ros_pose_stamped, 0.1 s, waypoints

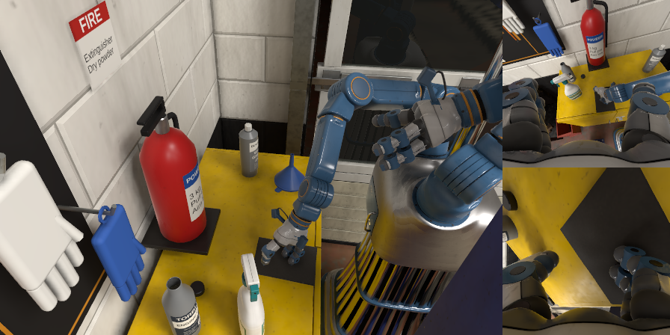R 472 308 43, 37 34 -87, -64 -59 -50, 69, tips 0 -47 116, 12 44 118, -18 45 117. L 295 340 496, 87 0 -50, -9 -98 -15, 115, tips 0 72 116, 15 -71 117, -15 -71 117. Camera 447 876 861, 13 -74 -66, -99 -16 -1
right_pose: {position: {x: 0.4719, y: 0.3075, z: 0.0430}, orientation: {x: -0.884, y: 0.388, z: -0.104, w: 0.238}}
right_gripper: {position: 0.0688}
right_thumb: {thumb_x: 0.0000, thumb_y: -0.0469, thumb_z: 0.1159}
right_index: {index_x: 0.0125, index_y: 0.0443, index_z: 0.1176}
right_middle: {middle_x: -0.0177, middle_y: 0.0447, middle_z: 0.1174}
left_pose: {position: {x: 0.2948, y: 0.3398, z: 0.4957}, orientation: {x: -0.861, y: 0.077, z: -0.500, w: 0.042}}
left_gripper: {position: 0.1146}
left_thumb: {thumb_x: 0.0000, thumb_y: 0.0720, thumb_z: 0.1156}
left_index: {index_x: 0.0152, index_y: -0.0707, index_z: 0.1173}
left_middle: {middle_x: -0.0152, middle_y: -0.0707, middle_z: 0.1173}

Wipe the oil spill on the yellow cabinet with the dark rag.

right_pose: {position: {x: 0.5030, y: 0.3249, z: 0.0386}, orientation: {x: -0.884, y: 0.389, z: -0.104, w: 0.236}}
right_gripper: {position: 0.0748}
right_thumb: {thumb_x: 0.0000, thumb_y: -0.0472, thumb_z: 0.1159}
right_index: {index_x: 0.0146, index_y: 0.0494, index_z: 0.1179}
right_middle: {middle_x: -0.0165, middle_y: 0.0493, middle_z: 0.1178}
left_pose: {position: {x: 0.2961, y: 0.3402, z: 0.4955}, orientation: {x: -0.862, y: 0.077, z: -0.500, w: 0.042}}
